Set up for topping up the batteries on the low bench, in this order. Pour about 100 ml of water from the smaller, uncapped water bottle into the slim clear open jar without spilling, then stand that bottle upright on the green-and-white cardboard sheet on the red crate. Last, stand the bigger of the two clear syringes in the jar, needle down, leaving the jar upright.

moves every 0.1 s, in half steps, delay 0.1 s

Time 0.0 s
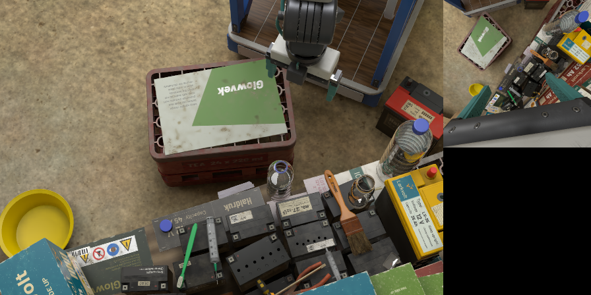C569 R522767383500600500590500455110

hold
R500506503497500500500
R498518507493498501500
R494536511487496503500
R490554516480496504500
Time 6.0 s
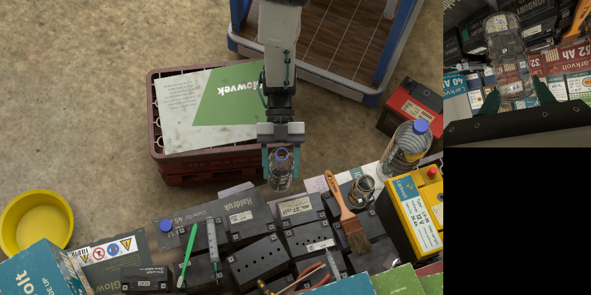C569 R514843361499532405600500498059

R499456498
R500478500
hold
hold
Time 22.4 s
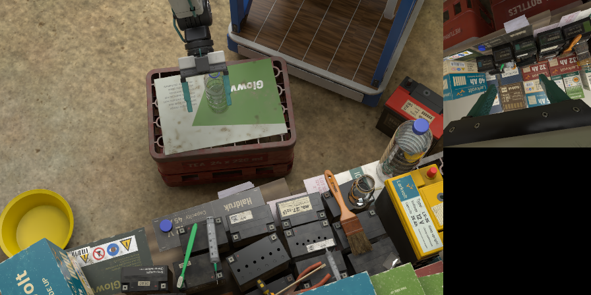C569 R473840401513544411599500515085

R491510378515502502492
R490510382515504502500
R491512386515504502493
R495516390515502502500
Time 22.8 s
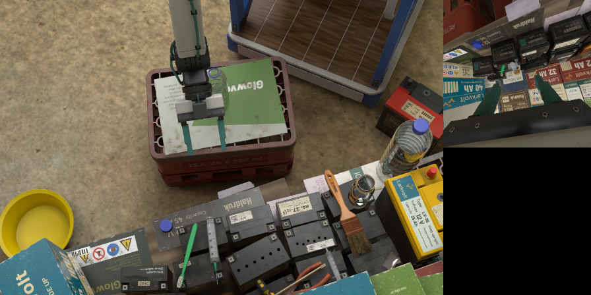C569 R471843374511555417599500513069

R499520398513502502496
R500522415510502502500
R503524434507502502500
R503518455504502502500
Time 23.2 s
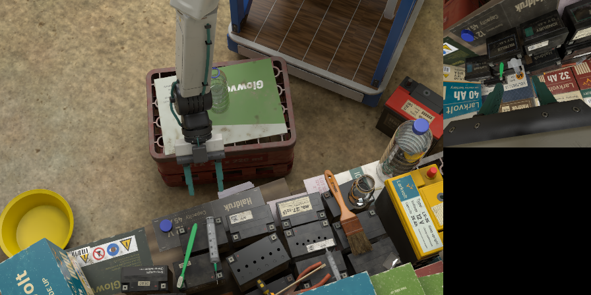C569 R470847352509562422599500512058

R502512475503500500500
R501504489
hold
hold
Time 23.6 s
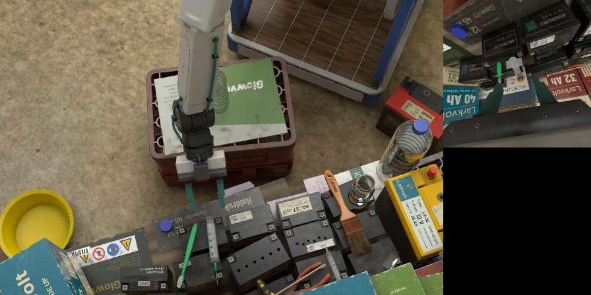C569 R471850345509564424599500511058

hold
R499508496
R499516487
R503528479
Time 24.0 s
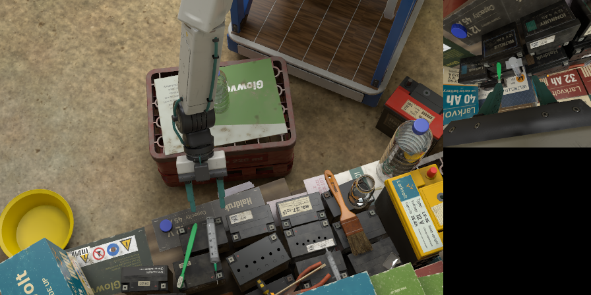C569 R471851345509564424599500511058

R503536473
R502536477
R501528483
R502522490
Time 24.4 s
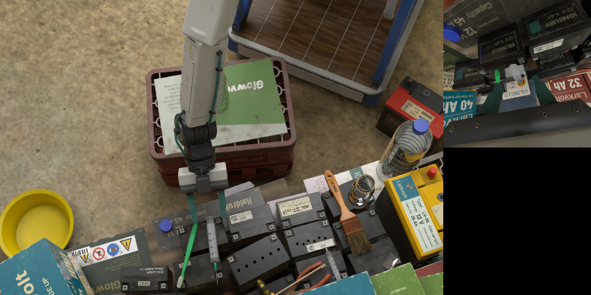C569 R471858340509564424599500511058

R502518496
R499512496
R500508497
hold
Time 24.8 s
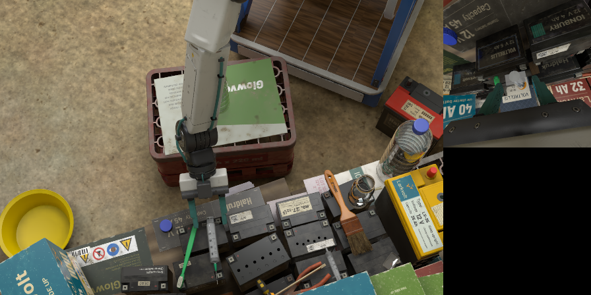C569 R472862338509564424599500511058

R500500500
R500500500500500500460
R500500500500500500460
R500500500500500500460
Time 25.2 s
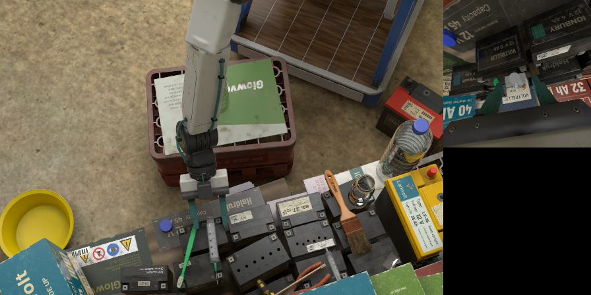C569 R472862338509564424599500511058

R500500500500500500460
R500500500500500500490
R500500500500500500490
R500500500500500500490
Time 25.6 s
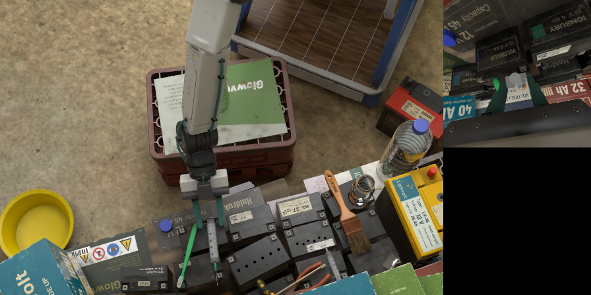C569 R472862338509564424599500511040

hold
hold
hold
hold
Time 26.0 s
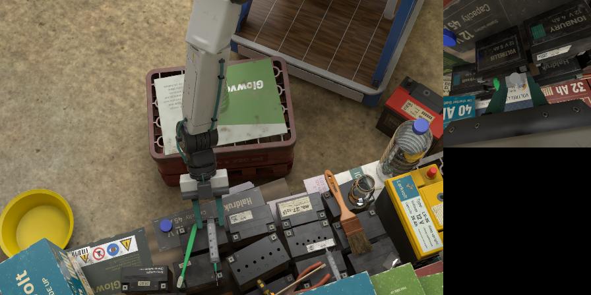C569 R472862338509564424599500511040

hold
R500494500
R500484500
R500468500500496503500
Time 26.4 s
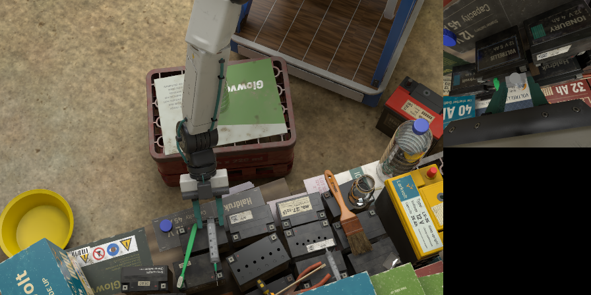C569 R472862338509564424599500511040

R503454500500492506500
R507440502499486514500
R514434504500476524500
R521434503498466531500
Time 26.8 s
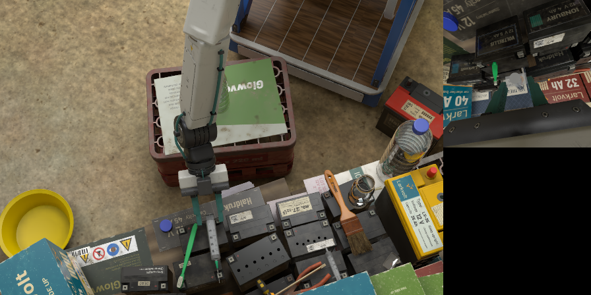C569 R472852338510564424598506517040

R525438505497458537500
R532440506496454541500
R538444507494454542500
R542446509494454542500
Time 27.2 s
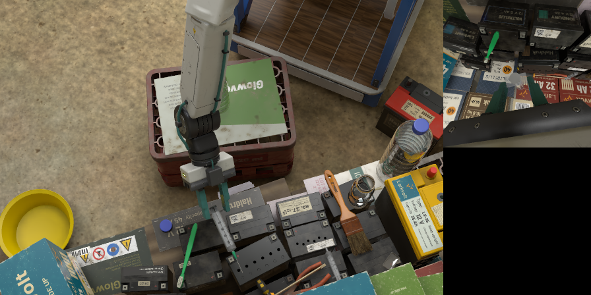C569 R478838339514566426584532545040

R545446509496454541500
R548446509494454539500
R552450511493454541500
R554452514492454539500
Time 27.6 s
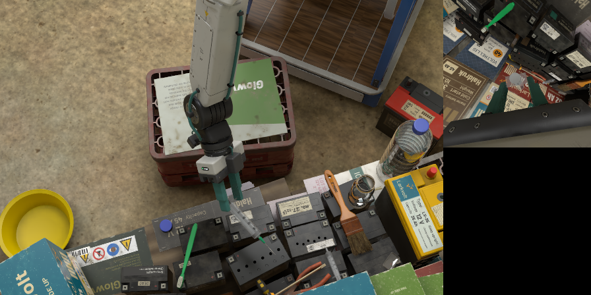C569 R488826341518568429549556567040

R557454514492452539500
R559456513490452538500
R559458513492454536500
R560460514490454538500
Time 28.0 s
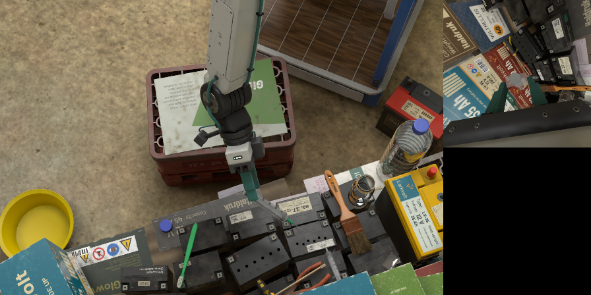C569 R500816344523569432504570572040

R563462514490452538500
R566464514489452536500
R566466514488452537500
R566468514488452537500
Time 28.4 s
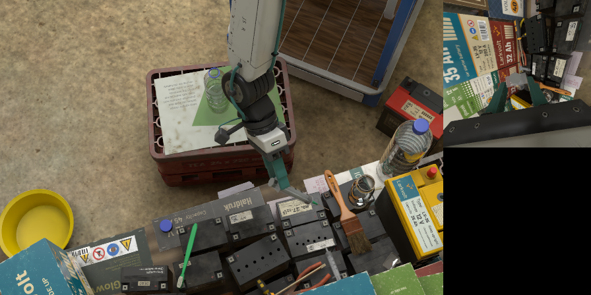C569 R514808347526571435459569559040

R564470513488450535500
R564472513488450535500
R564476513486450536500
R563478511485450534500
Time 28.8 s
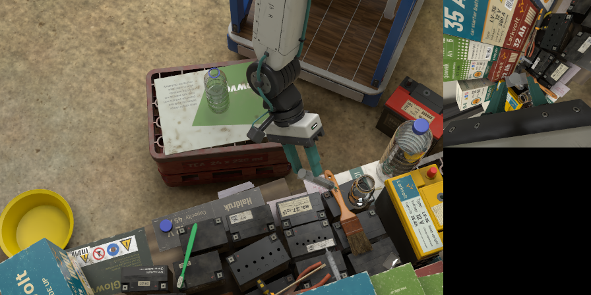C569 R528801350530573439423557530040

R561482513485450534500
R560484511485450534500
R560486511484450533500
R557490511485450532500
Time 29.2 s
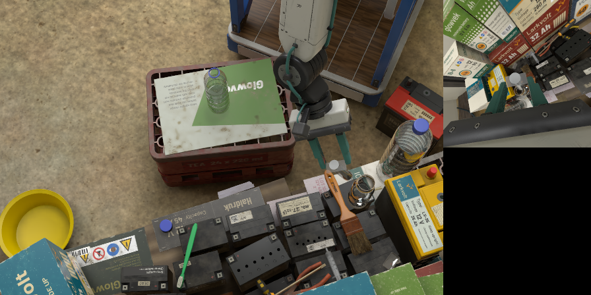C569 R542797353533575442406534491040

R555492508485450532500
R553496506485456529500
R549500508487464522500
R539502508492476515500
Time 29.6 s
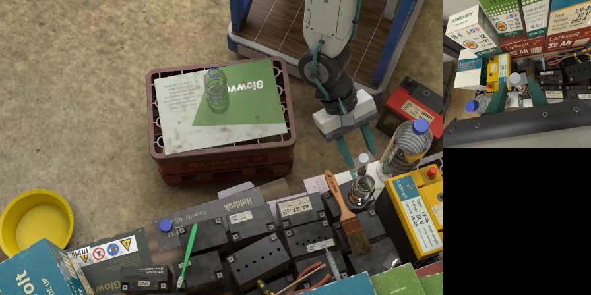C569 R555795355535576446411509455040

R527502506495486507500
R513500502
R503500500500498500500
hold
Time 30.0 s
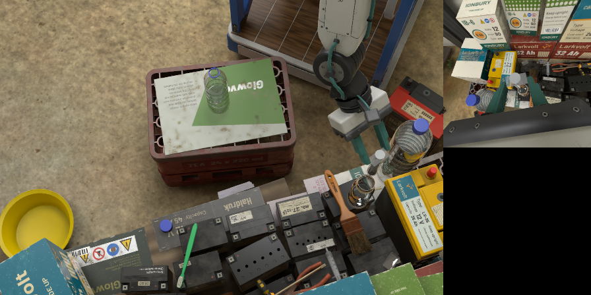C569 R561795356537576447418500443040

hold
R500512500
R500528500
R500548500
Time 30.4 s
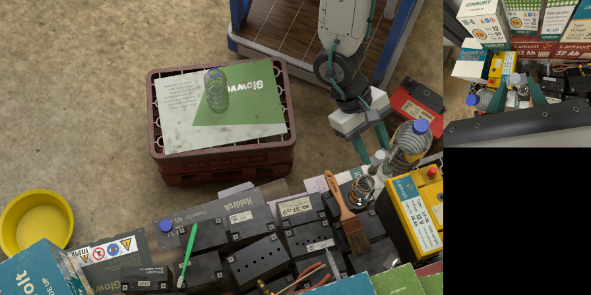C569 R561796356537576447418500443040

R500564500
R500576500
R498580501
R498582501
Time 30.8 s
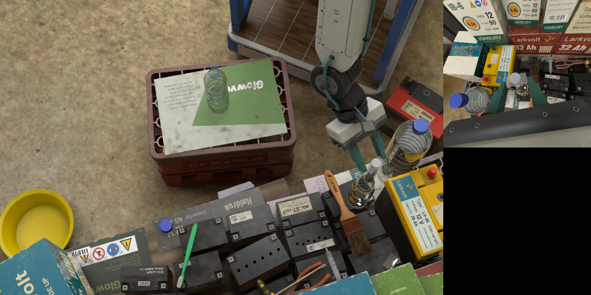C569 R561810356537576447418500443040

R501578502
R501568502
R498558501
R498542501
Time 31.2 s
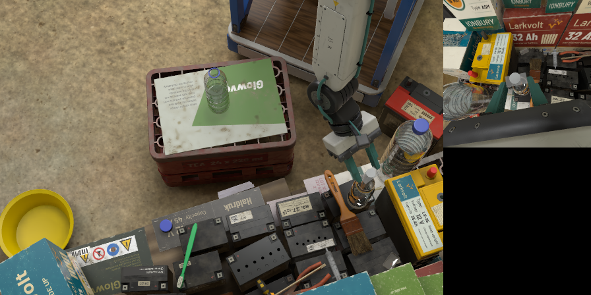C569 R561827356537576447418500443040

R500528500
R500516500
R500510500500500500530
hold
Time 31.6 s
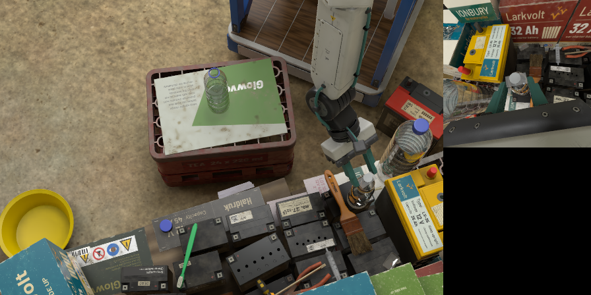C569 R561834356537576447418500443040

hold
hold
hold
hold
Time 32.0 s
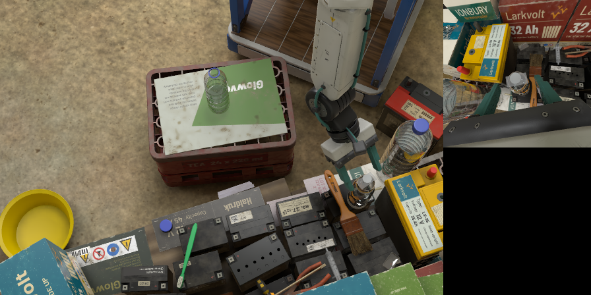C569 R561835356537576447418500443070

hold
hold
hold
R497494505
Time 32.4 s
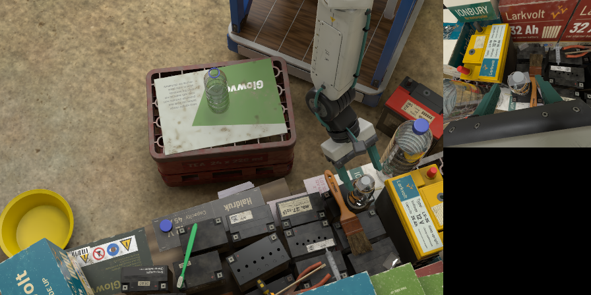C569 R561835356537576447418500443070

R494484511500500500503
R487470519
R481458527500500500516
R476442534
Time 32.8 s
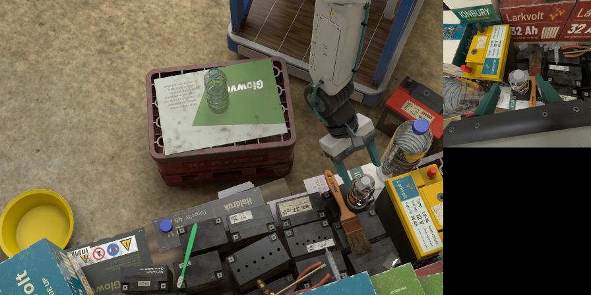C569 R559831359537576447418500443070

R473430539500500500526
R473428539
R476432537501500502507
R483448526
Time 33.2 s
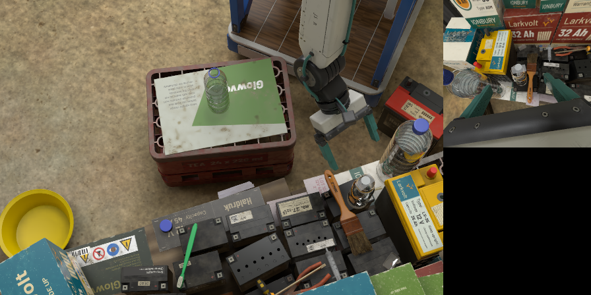C569 R554817367537576447418500443103

R488468516
R494486508
hold
hold
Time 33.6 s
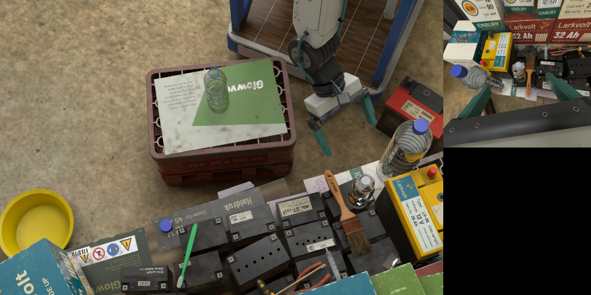C569 R551809371536577447418500443110

hold
hold
hold
hold
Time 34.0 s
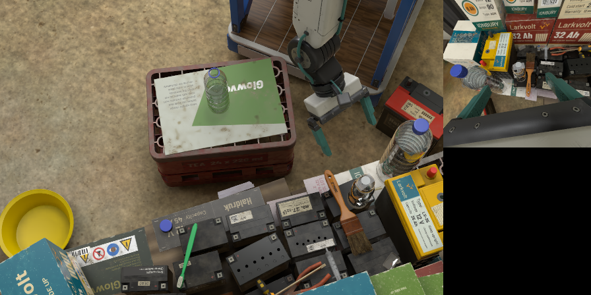C569 R551809371536577447418500443110

hold
hold
hold
hold
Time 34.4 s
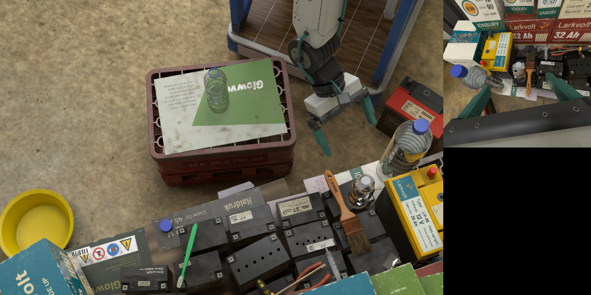C569 R551809371536577447418500443110

hold
hold
hold
hold
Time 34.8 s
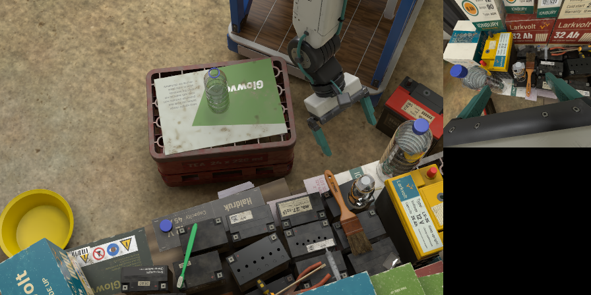C569 R551809371536577447418500443110

hold
hold
hold
hold
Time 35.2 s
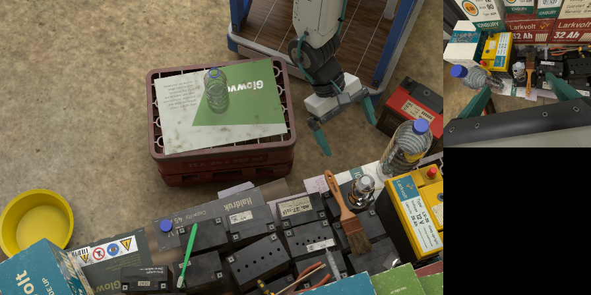C569 R551809371536577447418500443110

done
